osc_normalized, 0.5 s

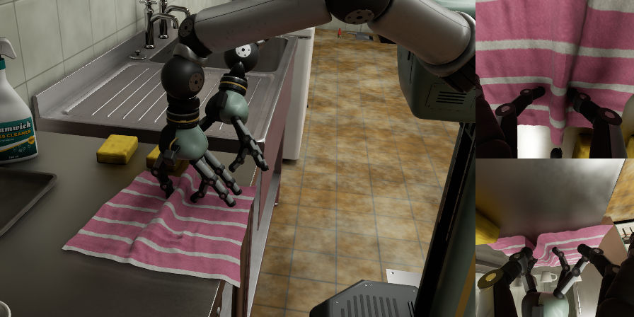R 541 327 56, 13 58 -81, -98 19 -2, 68, tips 0 -43 145, 23 103 129, 0 42 146, -23 102 129. L 586 416 23, 0 1 -100, 99 -11 0, 32, tips 0 28 145, 23 -103 129, 0 -22 146, -23 -103 129. Camera 381 1247 529, 11 -89 -45, -99 -14 4

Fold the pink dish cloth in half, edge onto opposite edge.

[0.000, 0.000, 0.000, 0.000, 0.000, 0.000, -0.08, 0.000, 0.000, 0.000, 0.000, 0.000, 0.000, 0.000, 0.000, 0.000, 0.000, 0.000, 0.000, 0.000, 0.000, 0.000, 0.000, 0.000, 0.000, 0.70, 0.000, -0.029, -0.002, 0.000, 0.000, 0.000, 0.000, 0.032, -0.002, 0.000, 0.000, 0.000]
